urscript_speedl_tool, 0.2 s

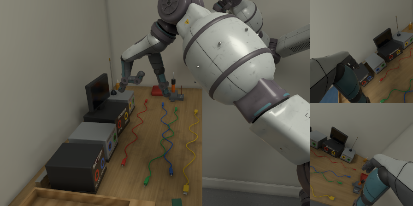R 214 253 1157, 0 100 0, -95 0 32, 119, tips 21 -14 152, 30 130 154, 6 130 155. L -44 261 641, 0 100 0, 95 0 -32, 83, tips 21 14 152, 22 -126 154, 8 -54 95. Base. Camera 594, -1 43 90, 100 3 0

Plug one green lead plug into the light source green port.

speedl(in_tool([0.000, 0.000, 0.000, 0.00, 0.00, 0.00]), a=5) # right
rq_move(0) # right
set_thumb([0.000, 0.000, 0.000]) # right
set_index([-0.010, 0.000, 0.000]) # right
set_middle([0.000, -0.065, -0.005]) # right
speedl(in_tool([0.000, 0.000, 0.000, 0.00, 0.00, 0.00]), a=5) # left
rq_move(76) # left
set_thumb([0.000, 0.000, 0.000]) # left
set_index([0.000, 0.000, 0.000]) # left
set_middle([0.000, 0.000, 0.000]) # left
set_base([0.000, 0.000, 0.00])
